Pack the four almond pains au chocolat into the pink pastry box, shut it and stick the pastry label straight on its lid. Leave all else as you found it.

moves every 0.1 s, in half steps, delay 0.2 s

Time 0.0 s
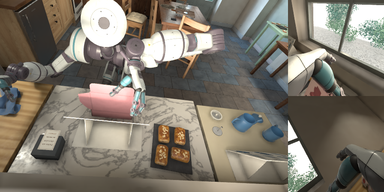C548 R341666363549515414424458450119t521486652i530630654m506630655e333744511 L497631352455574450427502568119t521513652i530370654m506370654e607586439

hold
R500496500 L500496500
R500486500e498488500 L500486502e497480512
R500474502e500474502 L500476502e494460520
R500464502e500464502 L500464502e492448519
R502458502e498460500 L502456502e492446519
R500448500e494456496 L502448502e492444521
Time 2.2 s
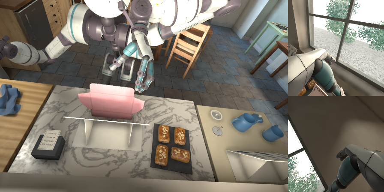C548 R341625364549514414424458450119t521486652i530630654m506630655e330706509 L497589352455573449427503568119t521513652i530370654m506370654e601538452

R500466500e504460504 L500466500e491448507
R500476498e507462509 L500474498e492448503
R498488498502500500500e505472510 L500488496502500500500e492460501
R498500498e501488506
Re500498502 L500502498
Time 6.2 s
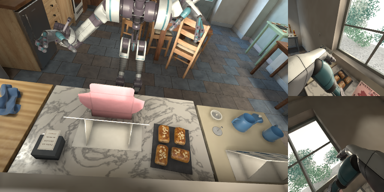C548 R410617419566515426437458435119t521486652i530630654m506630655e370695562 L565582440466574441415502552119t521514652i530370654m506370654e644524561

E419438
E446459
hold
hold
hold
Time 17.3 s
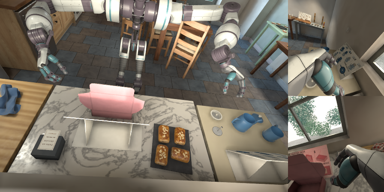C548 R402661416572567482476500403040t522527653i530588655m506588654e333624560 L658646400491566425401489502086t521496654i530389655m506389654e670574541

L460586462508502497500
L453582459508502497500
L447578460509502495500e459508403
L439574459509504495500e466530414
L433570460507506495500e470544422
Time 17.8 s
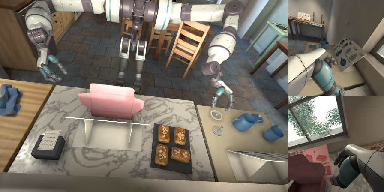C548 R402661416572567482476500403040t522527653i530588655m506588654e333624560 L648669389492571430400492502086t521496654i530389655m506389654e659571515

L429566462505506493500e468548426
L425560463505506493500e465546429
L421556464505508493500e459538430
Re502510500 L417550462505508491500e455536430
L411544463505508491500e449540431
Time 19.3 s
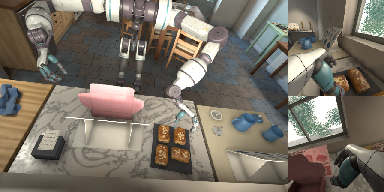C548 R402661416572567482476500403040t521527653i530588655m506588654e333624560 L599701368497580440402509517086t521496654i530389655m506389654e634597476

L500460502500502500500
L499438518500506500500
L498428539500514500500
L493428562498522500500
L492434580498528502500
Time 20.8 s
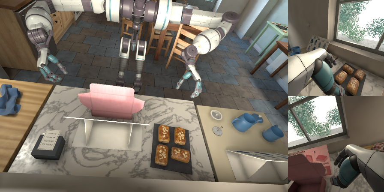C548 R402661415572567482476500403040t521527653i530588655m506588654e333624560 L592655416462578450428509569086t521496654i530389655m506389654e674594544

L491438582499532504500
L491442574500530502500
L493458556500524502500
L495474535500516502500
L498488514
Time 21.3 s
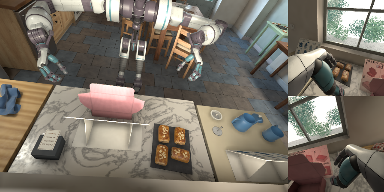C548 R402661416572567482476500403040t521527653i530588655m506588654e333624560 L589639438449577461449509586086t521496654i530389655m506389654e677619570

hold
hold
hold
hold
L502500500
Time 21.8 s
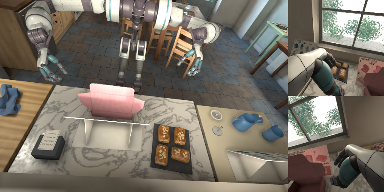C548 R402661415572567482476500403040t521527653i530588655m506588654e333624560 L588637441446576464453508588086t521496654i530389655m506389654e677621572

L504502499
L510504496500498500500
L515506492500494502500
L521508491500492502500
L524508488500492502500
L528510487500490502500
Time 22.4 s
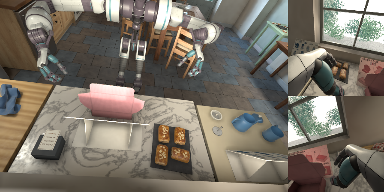C548 R402661416572567482476500403040t522527653i530588655m506588654e333624560 L591638440447576463451508587086t521496654i530389655m506389654e677623572

L532514485502488502500e498522500
L538518484502488502500
L542520481501486504500
L542524481503484504500e496524501
L544526481503484504500e494532499
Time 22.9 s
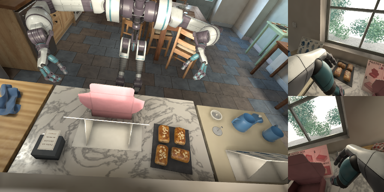C548 R402661415572567482476500403040t521527653i530588655m506588654e333624560 L600641436449575458442506581086t521496654i530389655m506389654e676627573

L547528478503484504500e494534499
L547532478503482504500e493534497
L547536476503480506500e491540493
L545538477503480506500e491538493
L545544477505482505500e488538488
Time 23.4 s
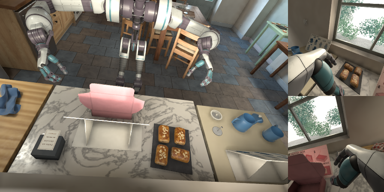C548 R402661416572567482476500403040t521527653i530588655m506588654e333623560 L612649430452574453430501571086t521496654i530389655m506389654e674637573

L543548475505482503500e488540486
L536548472503480506500e487542482
L532552473505480505500e486542478
L530554471505482505500e484544474
L523554468505482503500e483544470
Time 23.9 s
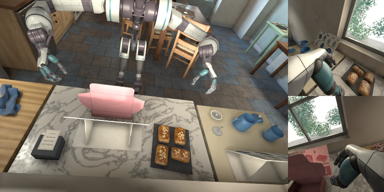C548 R402661416572567482476500403040t522527653i530588655m506588654e333623560 L623662423457574448419493558086t521496654i530389655m506389654e671648569

L517558467505482503500e481544467
L511556466505484503500e480542463
L505556465507486503500e480540461
L500554464506486501500e479538455
L494552460504486499500e476534453
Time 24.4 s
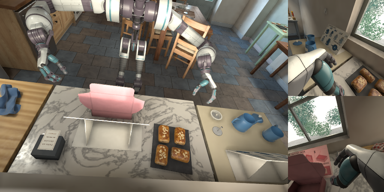C548 R402661416572567482476500403040t521527653i530588655m506588654e333623560 L629677414462575446411487544086t521496654i530389655m506389654e665659559

L488552459504486499500e476532451
L483546458504488499500e476528447
L479544459504490497500e475526445
L477536457504490497500e473522445
L473532458503490495500e473518443
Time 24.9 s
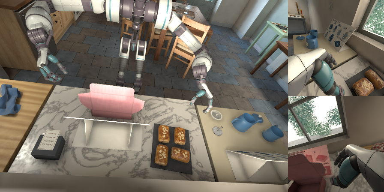C548 R402661416572567482476500403040t521527653i530588655m506588654e333623560 L626691403468577445407485533086t521496654i530389655m506389654e659668545

L469528456501492496500e475514443
L467526457501492494500e475512443
L467520459501494494500e475508443
L467514459501494492500e475502445
L468512461501494492500e476500447
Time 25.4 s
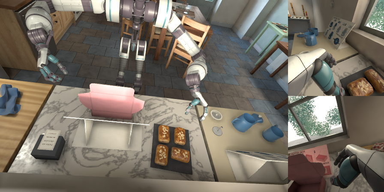C548 R402661416572567482476500403040t522527653i530588655m506588654e333623560 L618699391476580445404488525086t521496654i530389655m506389654e652671530

L468504461499494492500e476498449
L468504464499496492500e476498453
L470498466497496492500e479494455
L473496468497498492500e481492456
L475496469496498490500e482492460
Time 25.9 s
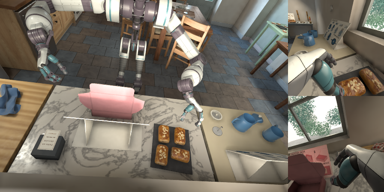C548 R402661415572567482476500403040t521527653i530588655m506588654e333623560 L609701380484581444402496521086t521496654i530389655m506389654e645670516

L477492471497498492500e482490462
L478492475497496492500e483490466
L482492478497498492500e485490470
L483492482499498494500e488492476
L485492484499498496500e488492478
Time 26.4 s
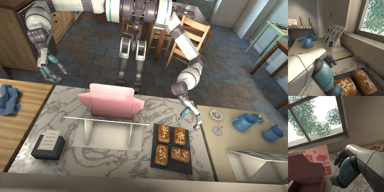C548 R402661415572567482476500403040t522527653i530588655m506588654e333623560 L603700372492580441402504518086t521496654i530389655m506389654e641668506

L488494488497498496500e491494483
L492494489497500496500e494494489
L495498493499500496500e495496493
L497498496
hold
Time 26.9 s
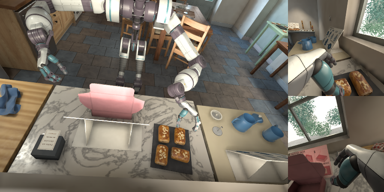C548 R402661415572567482476500403040t521527653i530588655m506588654e333623560 L600698368496580440402508518086t521496654i530389655m506389654e638666502

hold
L500498500
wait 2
L500506500
L498512498
L496526499
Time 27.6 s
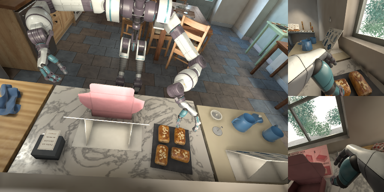C548 R402661416572567482476500403040t522527653i530588655m506588654e333623560 L600698368497580440402509517086t521496654i530389655m506389654e638666502

L494536499500498500500
L494546501
L494548499498498500500e490516500
L496546499498498500500e490514500
L495542497e488514500
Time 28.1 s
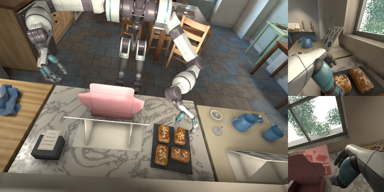C548 R402661415572567482476500403040t522527653i530588655m506588654e333623560 L598708368497580439402509516086t521496654i530389655m506389654e635670502

L497540496e490512500
L500538498
L502528500
L500516500
hold
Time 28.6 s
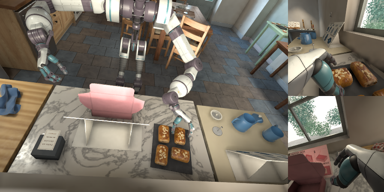C548 R402661415572567482476500403040t521527653i530588655m506588654e333623560 L598718367498579439402509516086t521496654i530389655m506389654e633674502

L500502500
Li500501500m500501500
Lt500496500i500504500m500505500
Lt500493500i500508500m500508500
Lt500490500i500510500m500511500
Lt500490500i500504500m500505500
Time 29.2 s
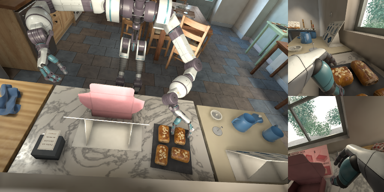C548 R402661415572567482476500403040t522527653i530588655m506588654e333623560 L598719367497579439402509516079t521493654i530393655m506393655e633674502

Lt500497500i500504500m500505500
Lt500498500i500503500
Lt500497500
hold
Lt500499500i500501500
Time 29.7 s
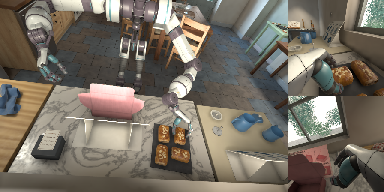C548 R402661415572567482476500403040t521527653i530588655m506588654e333623560 L598719367497579439402509516064t522485654i530401655m506401655e633674502

Lt500496499i500504499m500503499
Lt500492499i500507499m500505499
Lt500491499
Li500505500m500505500
Lt500497500
Li500502500
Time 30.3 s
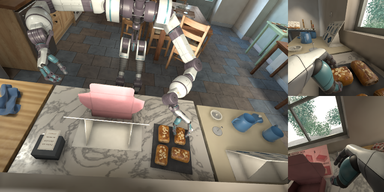C548 R402661415572567482476500403040t521527653i530588655m506588654e333623560 L598719367497579439402509516052t522478653i530407654m506405654e633674502

Lt500499500m500503500
L500498500t500499500
L500490500
L500478500
L500456500t500499500
L498438502e511478492
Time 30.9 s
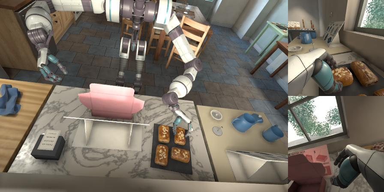C548 R402661415572567482476500403040t521527653i530588655m506588654e333623560 L598717367497579439402509516051t522479653i530408654m506406655e633674502

L487432510500504498500i500500501e515474496
L473436520499508496500e518478501
L455446533497516494500
L440454546497522492500m500502500
L428462558497526492500
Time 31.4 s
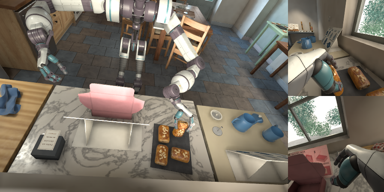C548 R402661415572567482476500403040t521527653i530588655m506588654e333623560 L592700371496579438403512522051t522479653i530409655m506407655e637668502

L418464561495528491500e523490521
L415466564495530491500m500502500e521488517
L415468564495530491500e517490516
L417470566495530491500e514494514
L415474568495530491500i500501500e512496512
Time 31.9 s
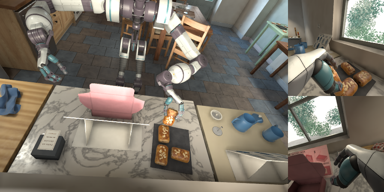C548 R402661415572567482476500403040t521527653i530588655m506588654e333623560 L571690388487576437413522544051t522479653i530409655m506408655e643666508

L416482570495530491500e510500511
L418486570495532491500e508500511
L416492572496532490500e504504510
L418492571495530491500t500498500e499506506
L415498564495530491500e494510499
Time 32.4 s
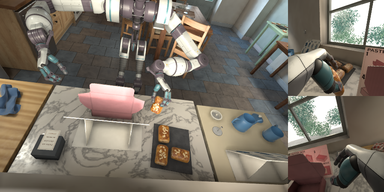C548 R402661415572567482476500403040t522527653i530588655m506588654e333623560 L548685407477575438431532565050t522479653i530410655m506408655e645666510

L413502554495530491500i500497500m500498500e487512492
L411502536495530491500t500503500i500494500m500494500e477514483
L408506518496528490500t500504500i500493500m500493500e468516475
L403510503497528492500e460518466
L402514493495528493500e457516460
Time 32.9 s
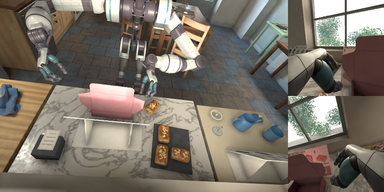C548 R402661416572567482476500403040t521527653i530588655m506588654e333623560 L524684420468574441454542578055t522480653i530404655m506404655e639670506

L403514489495528491500e455512458
L403510487495528491500t500501500e453508459
L403512487495528493500e451506459
L403514487495526493500e451504457
L402512485495526493500e449502455
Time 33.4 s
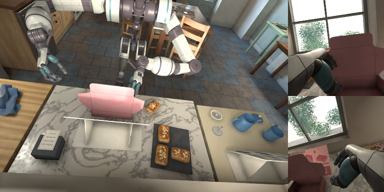C548 R402661416572567482476500403040t522527653i530588655m506588654e333623560 L497688418460575447479549585059t522482653i530402655m506402655e626674495

L402512485495528493500e447498458
L405512487495528493500e449496459
L411510488495526493500e449492459
L431508488497518494500e461492470
L456504493500512498500e475494482
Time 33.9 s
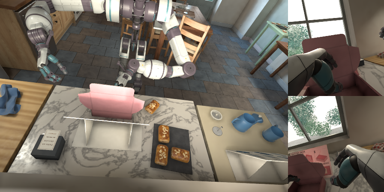C548 R402661416572567482476500403040t521527653i530588655m506588654e333623560 L470691414454576453504554584060t522482653i530402655m506402655e611673483

L481502495500506500500
hold
hold
L500500500
L500500500t500501500i500499500m500499500
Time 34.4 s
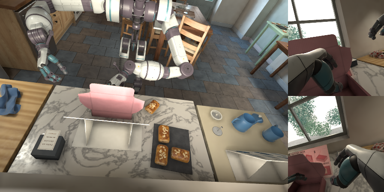C548 R402661416572567482476500403040t522527653i530588655m506588654e333623560 L465692414453576456509554584060t522482653i530402655m506402655e608672481

L509494505t500504500i500495500m500496500
L524486512t500508500i500492500m500492500
L544476520500498500500t500510500i500490500m500490500e543484514
L561470525500496502500t500510500i500491500m500490500e554480520
L568476524505488505500e551492528
L570488517507478509500e540506534
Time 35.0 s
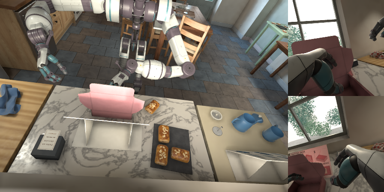C548 R402661415572567482476500403040t521527653i530588655m506588654e333623560 L471688417453576455508554584077t521490653i530393655m506393655e616670484

L569496512510472511500e530514534
L570502509510470511500e526516534
L570504509510468511500e523518533
L572502507510468511500e521514531
L572502509512468510500e519514529
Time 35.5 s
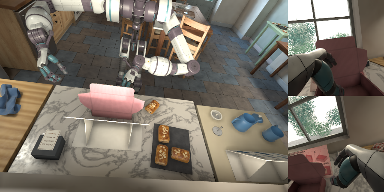C548 R402661415572567482476500403040t521527653i530588655m506588654e333623560 L491686421456575451484547587086t521495653i530389655m506389655e625673493

L572502507512468510500e518512527
L570502509510468511500e516510526
L570502507510468511500e516508524
L570504507510468511500e516508524
L570508507512468510500e514508524
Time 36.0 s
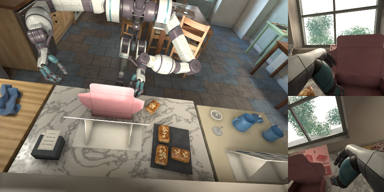C548 R402661415572567482476500403040t521527653i530588655m506588654e333623560 L511686423462576447455535582086t521495653i530389655m506389655e631675501

L570512507512468510500e514508524
L570514507510468511500e512508524
L568520508512468510500e512510524
L568522506512468510500e510508525
L567524504510468511500e512508526
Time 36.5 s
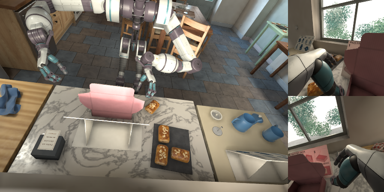C548 R402661415572567482476500403040t521527653i530588655m506588654e333623560 L530688425469577444430521568086t521495653i530389655m506389655e636677509

L563528504509472509500e512506526
L551540504507480507500e512506526
L539546502505486503500e512506526
L524542500e509504521
L512530500
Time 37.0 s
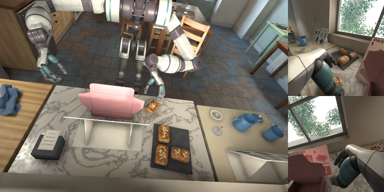C548 R402661416572567482476500403040t521527653i530588655m506588654e333623560 L547697426475579444415509551086t521495653i530389655m506389655e640678517

L506518501
L502506500
hold
hold
L502508500500504500500
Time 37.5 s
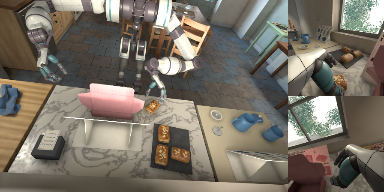C548 R402661416572567482476500403040t521527653i530588655m506588654e333623560 L549702426476580444414509550086t521495653i530389655m506389655e641678519

L506518499500508500500
L514530498500514500500
L516542498500520500500
L516548498500518500500e535474531
L512548498500514502500
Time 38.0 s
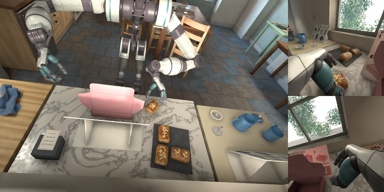C548 R402661415572567482476500403040t521527653i530588655m506588654e333623560 L551709426471580447419509558086t521495653i530389655m506389655e646676524

L506546497500508502500
L502544498500504500500
L500530498
L500520498
hold
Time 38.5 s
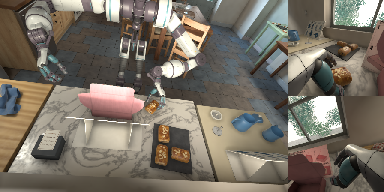C548 R402661415572567482476500403040t521527653i530588655m506588654e333623560 L552720425467580449423509564086t521495653i530389655m506389655e648675528

L500502500
Lt500497500m500502500
Lt500494500i500503500m500505500
Lt500490500i500507500m500508500
Lt500489500i500510500m500510500
Lt500496500i500510500m500505500
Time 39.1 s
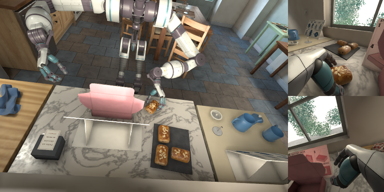C548 R402661415572567482476500403040t521527653i530588655m506588654e333623560 L552721425467580449423509564077t522490653i530392655m506393655e648675529

Lt500497500i500503500m500505500
Lt500502500m500501500
Lt500497500i500501500m500502500
Lt500493499i500505499m500503499
Lt500490499i500507499m500504499
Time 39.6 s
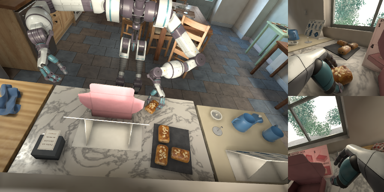C548 R402661415572567482476500403040t522527653i530588655m506588654e333623560 L552721425467580449423509564065t522484653i530400655m506399655e648675529

Lt500491499i500507499m500505499
Lm500505500
Lt500497500
Lt500499500
Li500501500
L500498500t500500501m500502500
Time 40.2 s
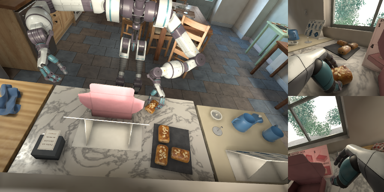C548 R402661415572567482476500403040t521527653i530588655m506588654e333623560 L552721425467580449423509564052t522478653i530406654m506404654e648675529

L500488500
L500476500e507488493
L500454500e510480486
L496436501500502500500e510478484
L488424498498506498500e505480479
L473422496495510497500m500502500e498484474
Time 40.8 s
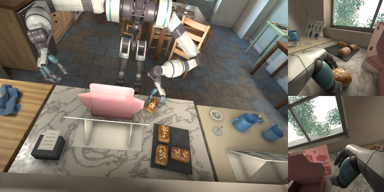C548 R402661415572567482476500403040t521527653i530588655m506588654e333623560 L552714425467579449423509564053t521479654i530407654m506405655e650672526

L454420491493516493500e488490463
L437422488490524489500e481492456
L425432487490528487500e474496451
L417442487488528488500e472502450
L413460487488528488500e466508451
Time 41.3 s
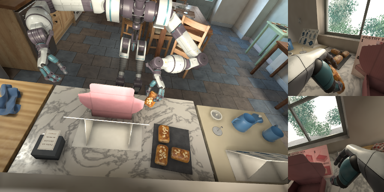C548 R402661416572567482476500403040t521527653i530588655m506588654e333623560 L541693423465579449435518573053t521479654i530407654m506405655e646669516

L409476488488530490500e460510454
L405494489488530490500e457514458
L403506487486528490500e453518459
L401512487487528492500e449518459
L399514489489528492500e449516461
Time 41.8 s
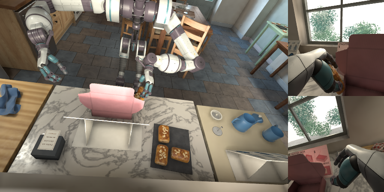C548 R402661416572567482476500403040t521527653i530588655m506588654e333623560 L516685420460578451459533585053t521479654i530407654m506406655e634673503

L401514489488528490500e447512462
L401514489488528490500e447508460
L401514487488528490500e447506460
L403514487488528490500e447504460
L405512488489526492500e447498462
